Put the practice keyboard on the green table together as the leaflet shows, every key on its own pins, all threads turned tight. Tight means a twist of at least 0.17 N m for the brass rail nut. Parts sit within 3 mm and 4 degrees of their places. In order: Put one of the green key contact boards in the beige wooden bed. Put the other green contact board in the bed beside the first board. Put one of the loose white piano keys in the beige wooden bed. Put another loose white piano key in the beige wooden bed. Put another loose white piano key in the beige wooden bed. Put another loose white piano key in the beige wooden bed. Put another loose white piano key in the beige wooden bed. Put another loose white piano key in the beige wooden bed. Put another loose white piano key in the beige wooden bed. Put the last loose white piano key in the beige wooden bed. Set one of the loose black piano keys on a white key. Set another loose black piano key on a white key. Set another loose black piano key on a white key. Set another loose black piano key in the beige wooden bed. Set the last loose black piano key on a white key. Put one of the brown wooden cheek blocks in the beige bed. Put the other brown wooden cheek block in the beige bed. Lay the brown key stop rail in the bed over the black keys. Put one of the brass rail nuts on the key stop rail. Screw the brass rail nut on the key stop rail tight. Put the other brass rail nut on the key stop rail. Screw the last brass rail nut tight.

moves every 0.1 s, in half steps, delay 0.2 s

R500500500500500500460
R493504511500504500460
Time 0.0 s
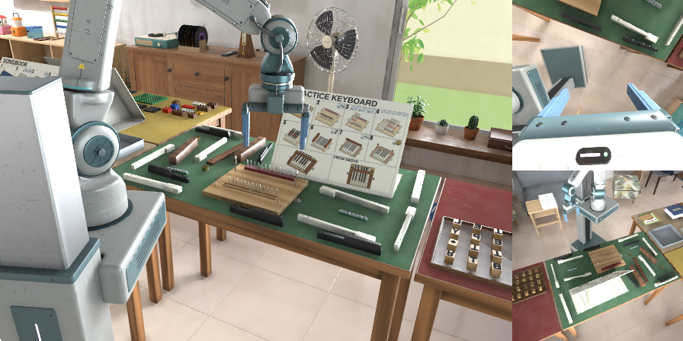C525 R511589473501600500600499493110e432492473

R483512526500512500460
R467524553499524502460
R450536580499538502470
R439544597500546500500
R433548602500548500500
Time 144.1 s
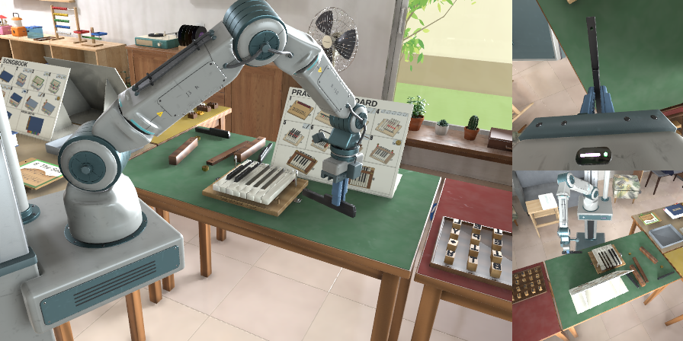C525 R550638504500600500578500563010e496525461

R415500601500560500500
R415500601500558500500
R415498599500558500500
R415500599500558500500
R418500596500556500500
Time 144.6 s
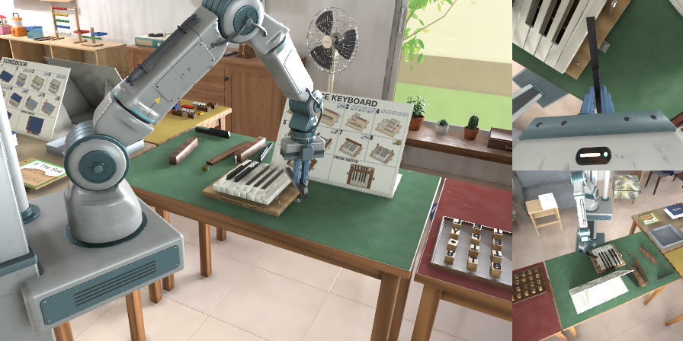C525 R526637532500600500600500509010e484520481

R424502591500554500500
R430504585500548500500
R438510575500542500500
R455520552500532500500
R473528530502520501500
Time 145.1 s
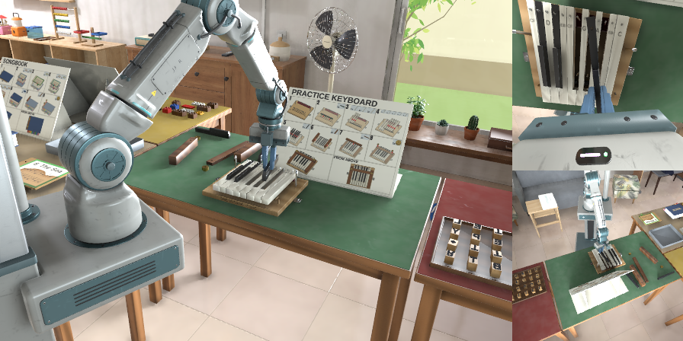C525 R507638553500600500595500468010e472521498

R488524513502508501500
R497514503
hold
hold
hold
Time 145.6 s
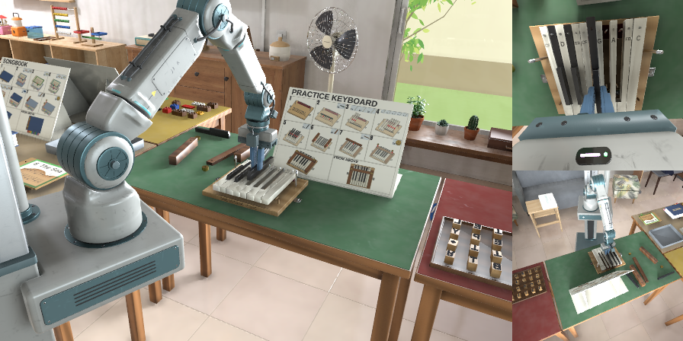C525 R502643559500600500590500456010e471524503

R500500500
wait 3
R500500500500502500500
R495502503500504500500
R495504503
R495508503498502499500
R498510501
R500512500
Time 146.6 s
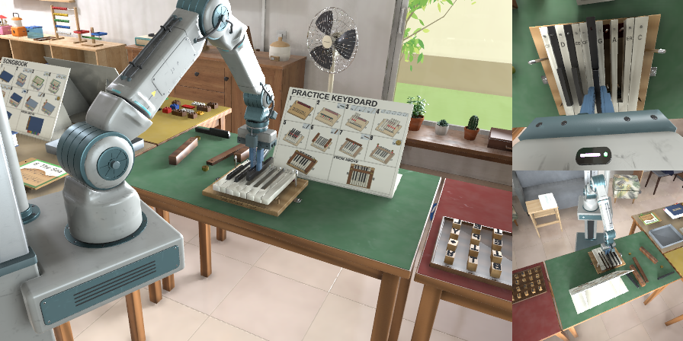C525 R501644560500600500589500454010e471525504

R501512498
R501512498
R500512500
R500510500
R500510500
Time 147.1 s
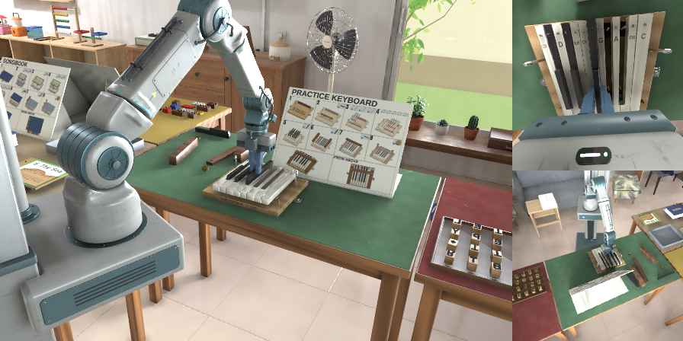C525 R501648560500600500589500454010e471527505

R500510500
R500512500
R500512500
R500508500
hold
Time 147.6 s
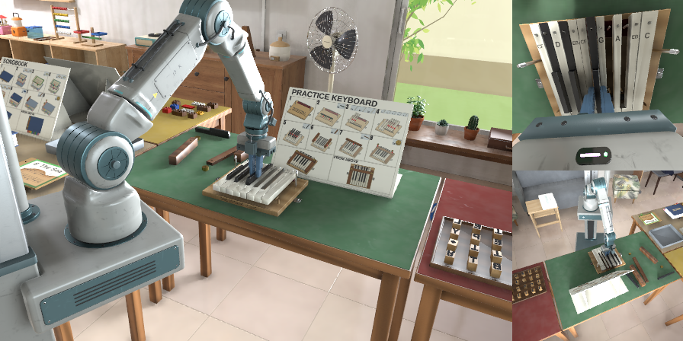C525 R501650560500600499589500454010e472528506

hold
R500500500500500500510
R500500500500500500506
hold
hold
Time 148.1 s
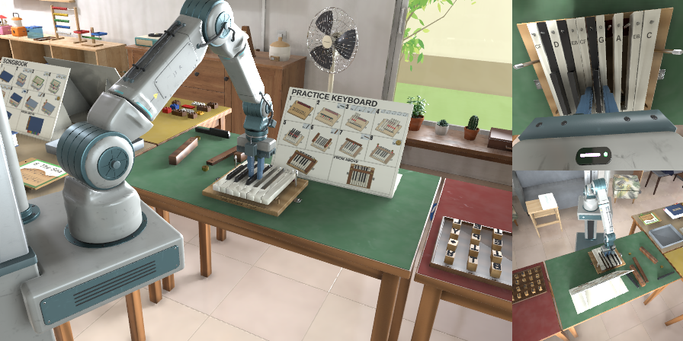C525 R501651560500600500589500454016e472529506

R500496500
R500474500
R500450500
R500438500
R501442498
R500464500
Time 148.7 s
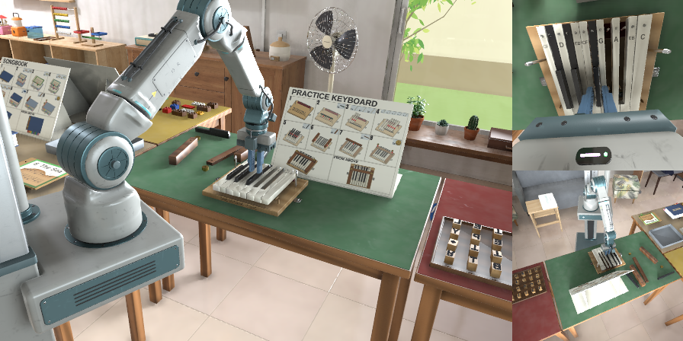C525 R501643560500600500589500454016e470524503

R500486500
hold
R500500500
B500500501
B504500506
